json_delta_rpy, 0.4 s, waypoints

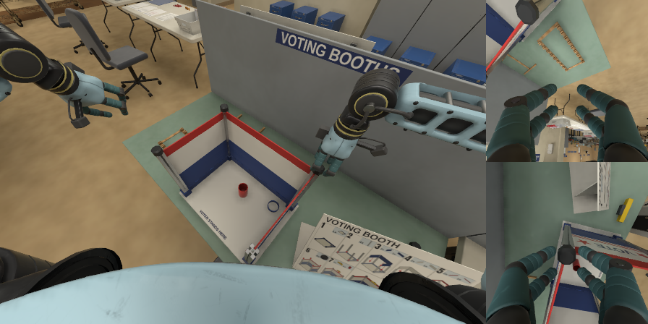R 395 -206 388, 0 0 -100, -90 43 0, 30, tips 19 -23 131, 19 24 131, -19 24 131, -19 -23 131. L 487 399 483, 52 8 -85, -23 97 -5, 28, tips 18 22 131, 19 -22 132, -19 -22 131, -19 22 131. Base. Camera 124 5 780, 55 4 -83, 7 -100 0

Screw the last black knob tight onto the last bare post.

{"right": {"position": {"x": 0.1, "y": 0.5, "z": 12.7}, "rotation": {"roll": 0.0, "pitch": 0.1, "yaw": 0.0}, "thumb": {"thumb_x": -0.6, "thumb_y": -0.1, "thumb_z": 0.3}, "index": {"index_x": 0.0, "index_y": 0.3, "index_z": -0.2}, "middle": {"middle_x": 0.0, "middle_y": 0.2, "middle_z": -0.2}, "ring": {"ring_x": 0.0, "ring_y": -0.3, "ring_z": -0.2}}, "left": {"position": {"x": -0.3, "y": 0.1, "z": 0.2}, "thumb": {"thumb_x": 0.1, "thumb_y": 0.8, "thumb_z": 0.1}, "index": {"index_x": 0.0, "index_y": 0.1, "index_z": 0.1}, "middle": {"middle_x": 0.0, "middle_y": 0.1, "middle_z": 0.0}, "ring": {"ring_x": 0.0, "ring_y": 0.4, "ring_z": 0.0}}, "base": {"forward": 0.0, "left": 0.1, "turn_left": 0.0}}
